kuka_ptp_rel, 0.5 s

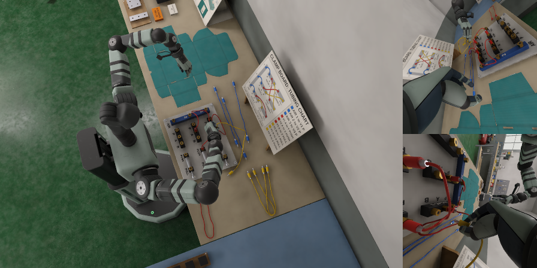R joints 130 30 37 121 -8 -4 -130, 459 8 936, 60 33 -73, -45 89 3, 3, tips 13 28 104, 13 50 105, 6 37 55, -8 35 49. L joints 157 76 44 107 71 -38 -113, 404 332 996, -1 0 -100, -45 89 1, 13, tips 13 -22 104, 13 -58 105, 6 -37 62, -8 -33 56. Torso joints 659. Base. Camera 254 -524 2408, 8 33 -94, 94 -33 -4

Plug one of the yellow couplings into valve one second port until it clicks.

R: PTP_REL {A1 -5.80, A2 -2.42, A3 0.45, A4 -1.33, A5 -0.80, A6 3.21, A7 -5.32}
R: GRIP(0.0)
L: PTP_REL {A1 0.10, A2 0.11, A3 -0.01, A4 -0.03, A5 0.15, A6 -0.02, A7 -0.13}
L: GRIP(12.4)
